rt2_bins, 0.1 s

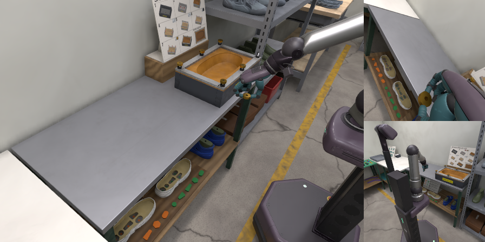R 458 266 983, 1 0 -100, 87 50 1, 13, tips 17 27 106, 17 65 108, 7 45 64, -10 42 57, -22 42 52. Base. Camera 221 1066 1509, 42 -64 -64, -81 -59 7

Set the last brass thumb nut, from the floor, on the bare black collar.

0 129 128 128 128 128 128 255 128 128 128 128 128 128 128 128 128 128 128 128 128 128 128 142 128 128
